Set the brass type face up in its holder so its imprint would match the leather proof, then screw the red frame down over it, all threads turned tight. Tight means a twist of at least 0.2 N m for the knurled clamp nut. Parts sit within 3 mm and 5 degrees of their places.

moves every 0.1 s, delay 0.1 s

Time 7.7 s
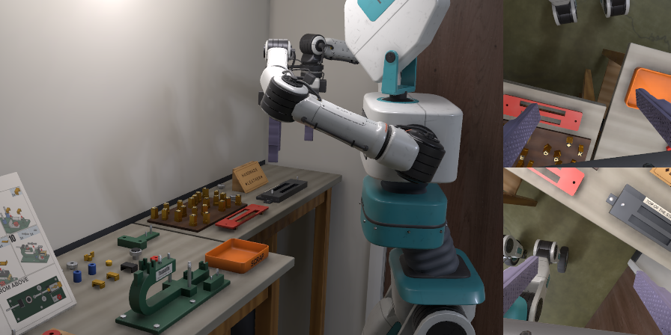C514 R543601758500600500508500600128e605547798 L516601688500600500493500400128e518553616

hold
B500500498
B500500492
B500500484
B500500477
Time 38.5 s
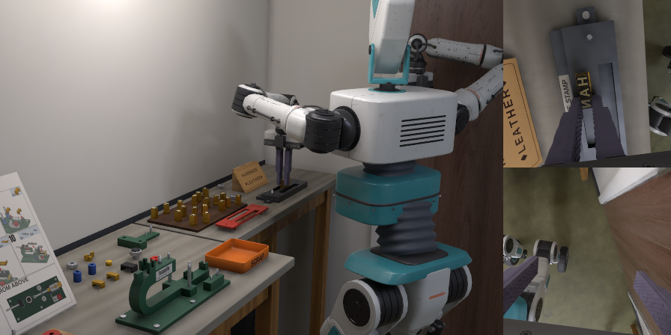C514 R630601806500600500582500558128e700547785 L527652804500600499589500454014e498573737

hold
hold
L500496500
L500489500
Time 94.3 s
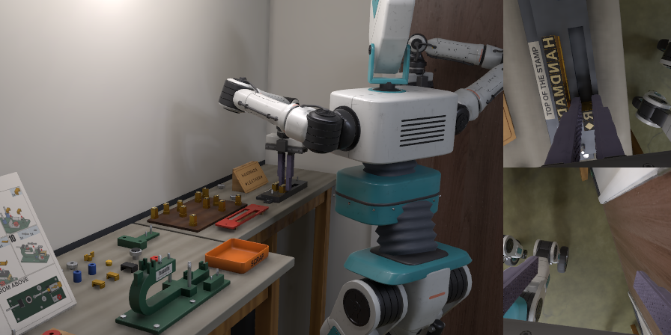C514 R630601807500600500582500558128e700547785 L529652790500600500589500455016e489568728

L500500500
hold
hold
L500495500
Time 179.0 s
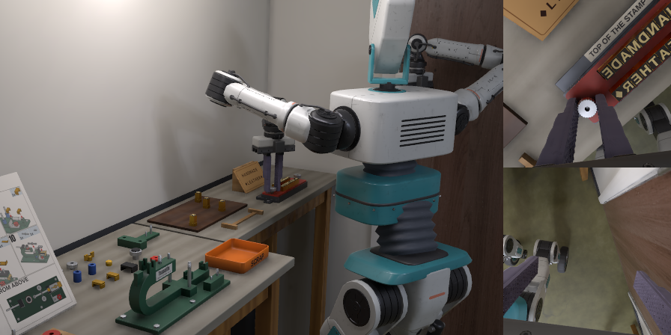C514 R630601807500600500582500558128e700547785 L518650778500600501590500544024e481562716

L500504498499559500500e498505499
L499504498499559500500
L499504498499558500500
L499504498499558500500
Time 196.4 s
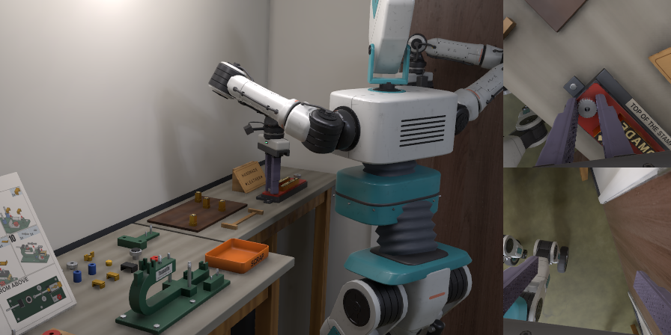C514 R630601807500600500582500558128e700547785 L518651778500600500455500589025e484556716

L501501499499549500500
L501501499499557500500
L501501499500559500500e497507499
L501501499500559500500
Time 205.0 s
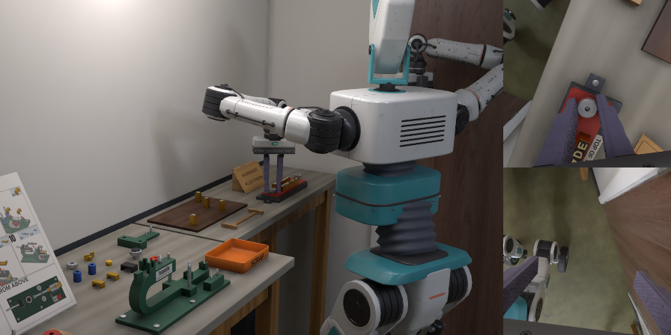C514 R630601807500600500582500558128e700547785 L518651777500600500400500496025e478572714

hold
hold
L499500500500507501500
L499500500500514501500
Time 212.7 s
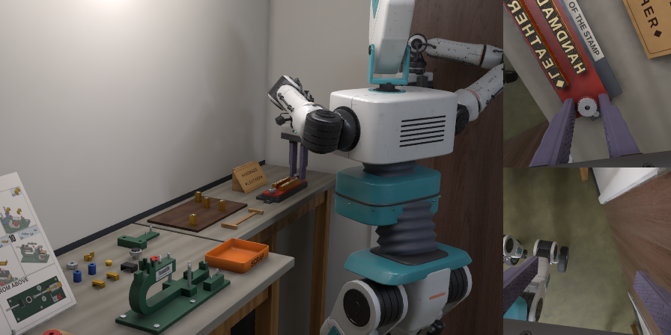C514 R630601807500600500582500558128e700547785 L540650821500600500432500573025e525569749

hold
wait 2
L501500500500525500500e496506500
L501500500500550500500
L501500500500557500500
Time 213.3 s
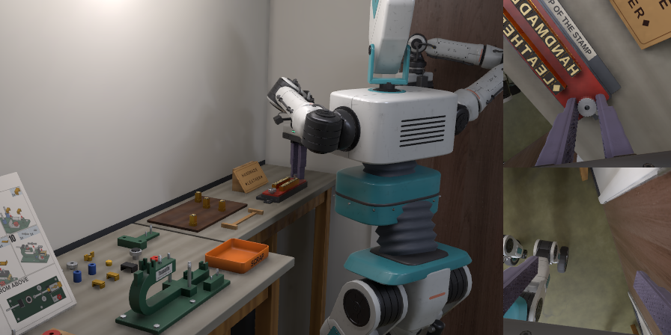C514 R630601807500600500582500558128e700547785 L540650821500600500453500588025e524570749

L501500500500557500500
L501500500500557499500
L501500500500558499500
L501500500500558500500
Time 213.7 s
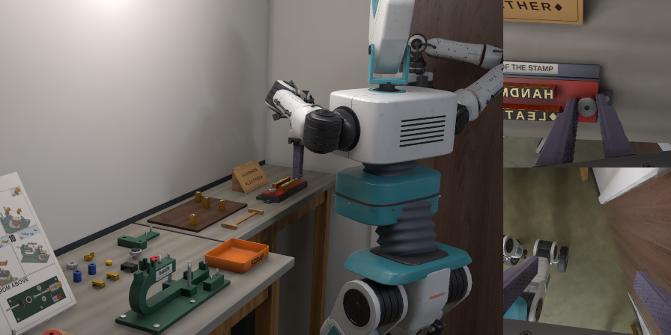C514 R630601807500600500582500558128e700547785 L540650821500600500538500592025e523572749

L501500500500557500500
L501500500500557500500
L501500500500558500500
L501500500499558500500
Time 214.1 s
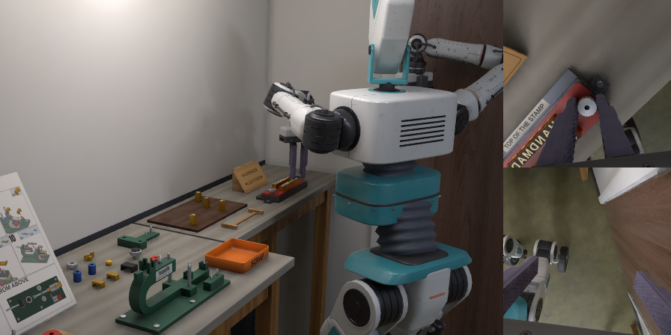C514 R630601807500600500582500558128e700547785 L540650821500600500596500529025e521573749

L501500500499557500500
L501500500500557500500
L501500500500558500500
L501500500500558500500
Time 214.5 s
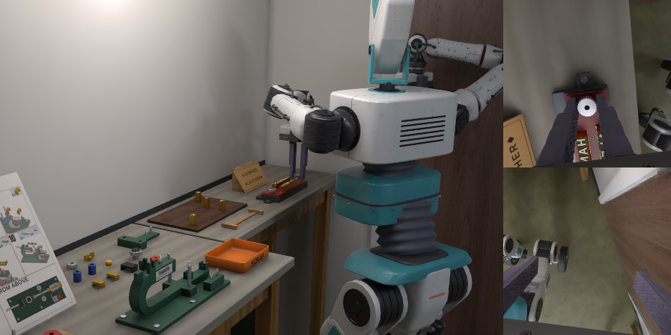C514 R630601807500600500582500558128e700547785 L540651821500600500583500444025e521575749

L501500500500558500500
L501500500500557500500
L501500500500557500500
L501500500500558500500
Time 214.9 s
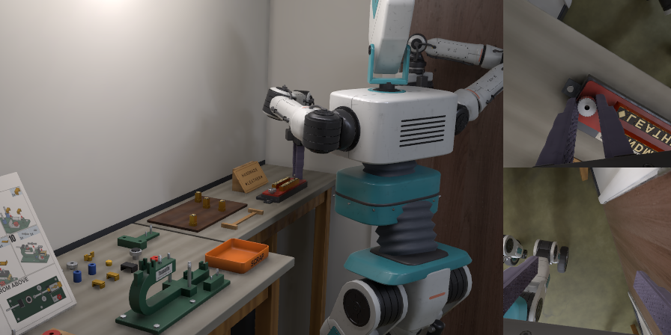C514 R630601807500600500582500558128e700547785 L540651821500600500509500400025e520576749

L501500500499558500500
L501500500499557500500
L501500500500557500500
L501500500500558500500
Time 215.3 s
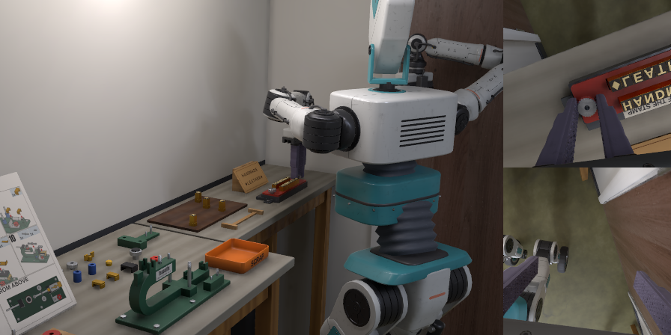C514 R630601807500600500582500558128e700547785 L540651821500600500429500430025e520577749

L501500500500554500510
L501500500500533500508
L501500500500511500500
hold
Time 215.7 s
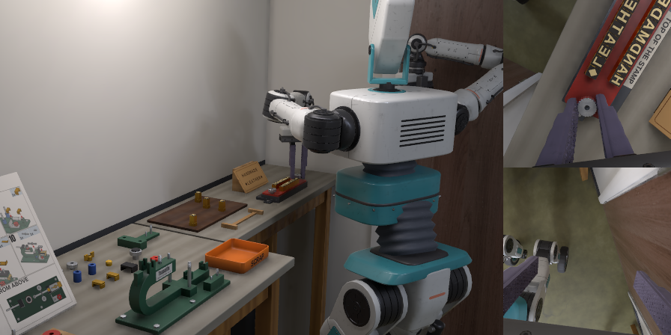C514 R630601807500600500582500558128e700547785 L540651821500600500401500485026e520578749

hold
hold
L499500500500496500500
L499500500500475500500
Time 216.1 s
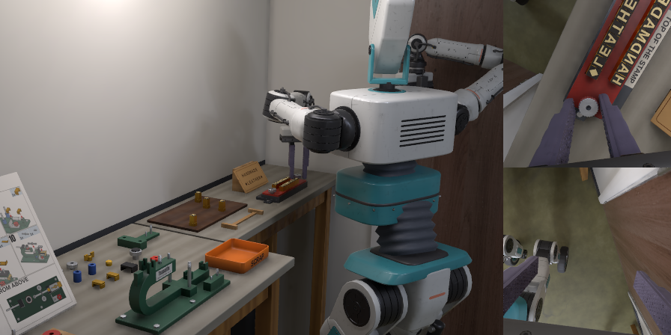C514 R630601807500600500582500558128e700547785 L541651821500600500401500485033e520578749

L500500500500453500500e502495501
L500500500500444500500
L500500500500443500500
L500501500500443500500
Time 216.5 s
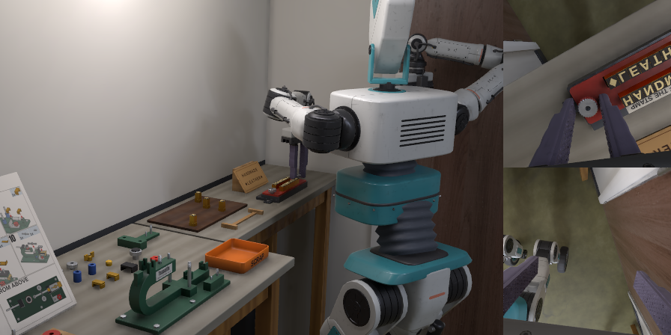C514 R630601807500600500582500558128e700547785 L541651821500600500434500425033e520577749

L500500500500443500500
L500500500500442500500
L500500500500442500500
L500500500501443500500
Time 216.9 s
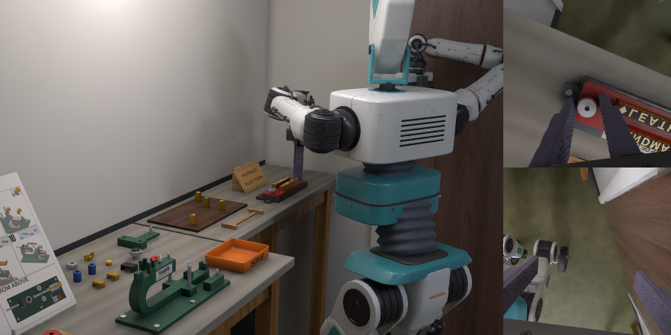C514 R630601807500600500582500558128e700547785 L541651821500600500517500401033e521576749

L500500500501443500500
L500501500500443499500
L500501500500442499500
L500500500500442500500
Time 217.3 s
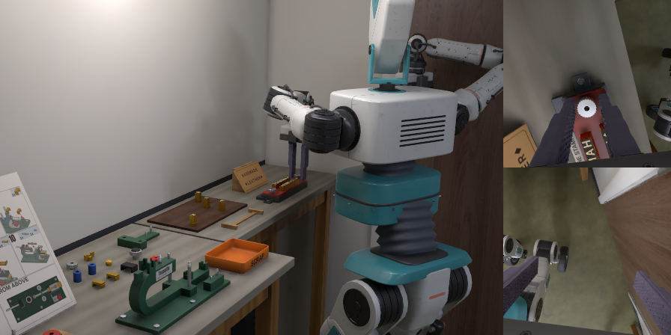C514 R630601807500600500582500558128e700547785 L541651821500600500581500441033e521575749

L500500500500443501500
L501500500500443500500e504493501
L500500500500443500500
L499500500500442500500
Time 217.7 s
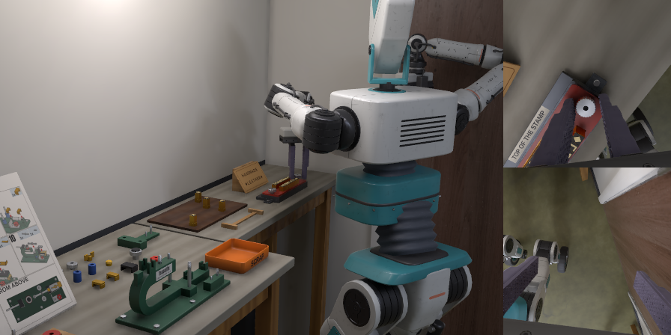C514 R630601807500600500582500558128e700547785 L541651821500600500593500536033e522574749

L500501500500442500500
L500500500500443500500
L500500500500443500500
L500500500500442500500
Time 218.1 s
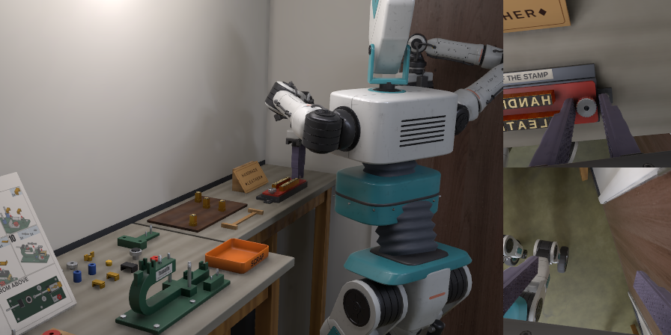C514 R630601807500600500582500558128e700547785 L541651821500600500531500595033e523572749

L500500500500443500500
L500500500500443500500
L500500500500446500467
L500500500500467500500
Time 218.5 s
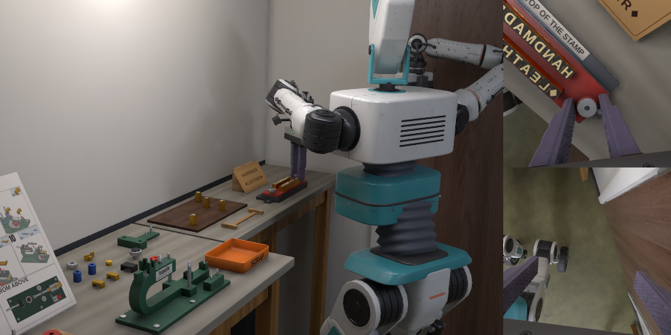C514 R630601807500600500582500558128e700547785 L541651821500600500447500585033e523571749

L500500500500489500500
hold
hold
hold
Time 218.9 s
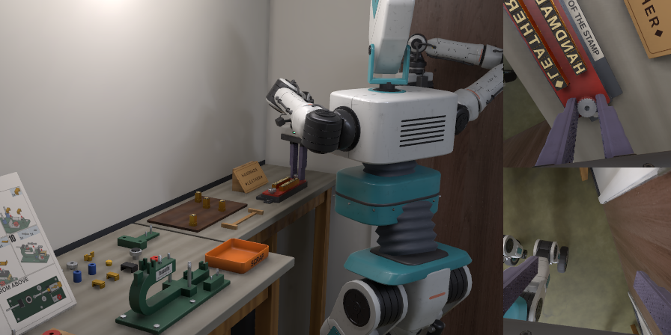C514 R630601807500600500582500558128e700547785 L541651821500600500432500573024e523570749

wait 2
L501500500500525500500
L501500500500550500500
L500500500500557500500
L500500500500557500500
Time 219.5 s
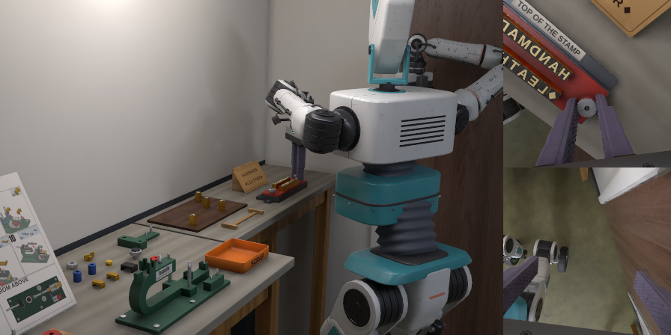C514 R630601807500600500582500558128e700547785 L541651821500600500474500596024e523571749

L500500500500557500500
L500500500500557500500
L500500500500558500500
L500500500500558500500
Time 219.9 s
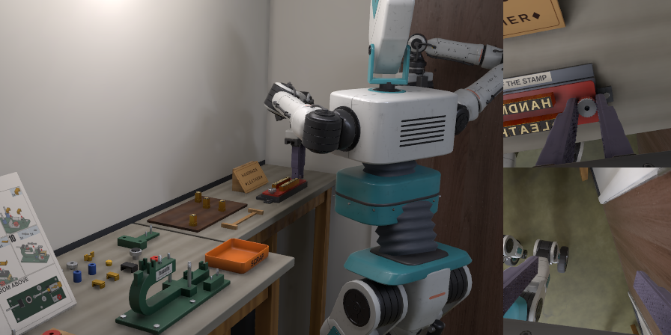C514 R630601807500600500582500558128e700547785 L541651821500600500548500588024e522573749

L501500501500557500500
L501500501500557500500
L501500501500558500500
L501500501500558500500
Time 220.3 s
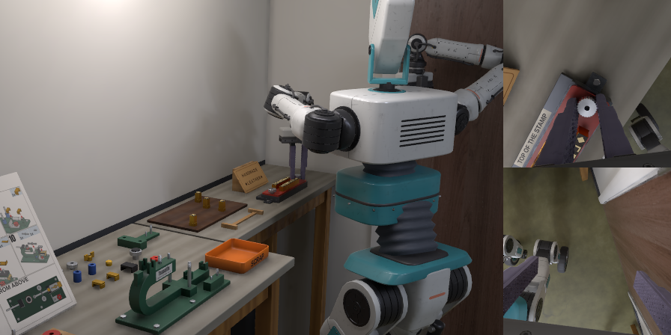C514 R630601806500600500582500558128e700547785 L540651821500600500600500507024e521575749

L501500501501558500500
L501500501501557500500
L501500501500557500500
L501500501500558500500
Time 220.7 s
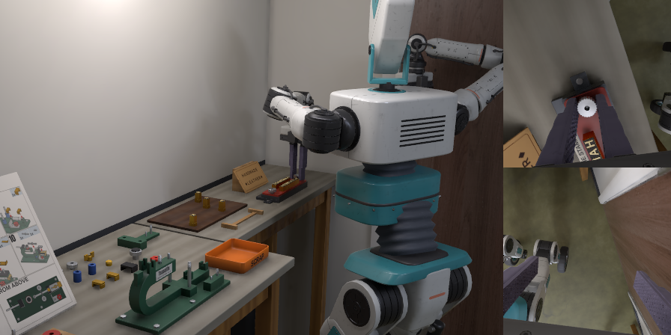C514 R630601807500600500582500558128e700547785 L540651821500600500569500427024e521576749

L502500501500558500500
L502500501500558500500
L502500500500558500500
L502500500500557499500
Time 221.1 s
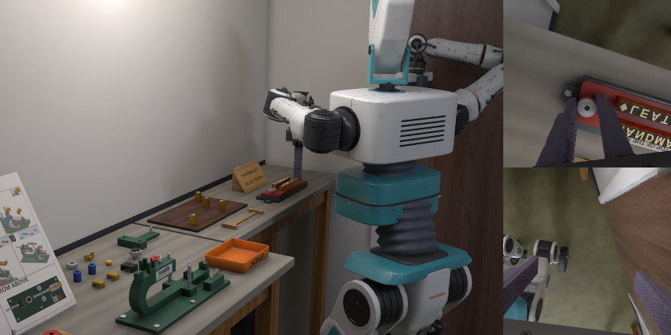C514 R630601807500600500582500558128e700547785 L540651821499600500487500401024e521577749

L502500500500557499500e500498500
L502500500500558500500
L502500500500558500500
L501500500500554500510
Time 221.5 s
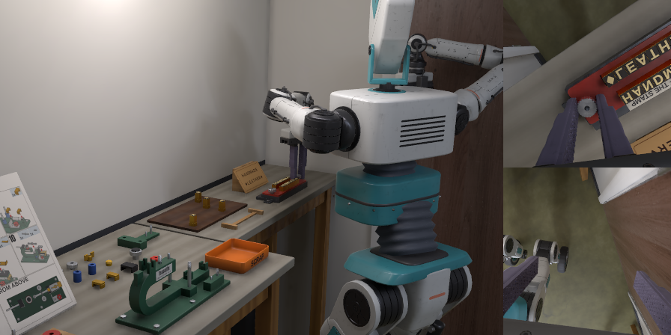C514 R630601807500600500582500558128e700547785 L540651821500600500421500438024e520577749

L501500500500533500508
L501500500499511500500
hold
L500501500500496500500
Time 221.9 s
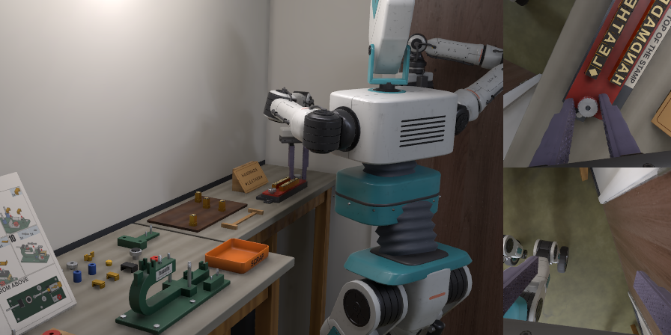C514 R630601807500600500582500558128e700547785 L541651821500600500401500486032e521578749

L500500500500475500500
L499500499500453500500
L500500500500444500500
L500500500500443500500
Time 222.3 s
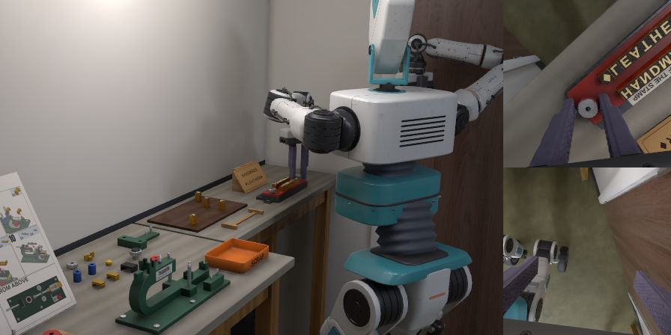C514 R630601807500600500582500558128e700547785 L541652821500600500419500441032e521578749

L500500500500443500500
L500500500500442500500
L500500500500442500500
L500499500500443500500
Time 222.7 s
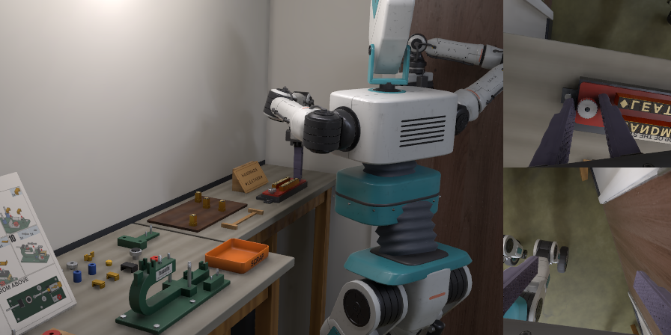C514 R630601807500600500582500558128e700547785 L541652821500600500495500400032e521577749

L500499500500443500500
L500500500500442500500
L500500500500442500500
L500500500500443500500
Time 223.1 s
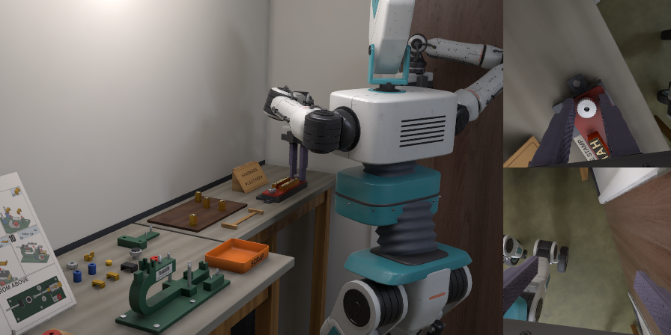C514 R630601807500600500582500558128e700547785 L541652821500600500574500433032e521576749

L500500500500443500500e502493500
L500500500500443501500
L500500500500443501500
L500500500500442500500
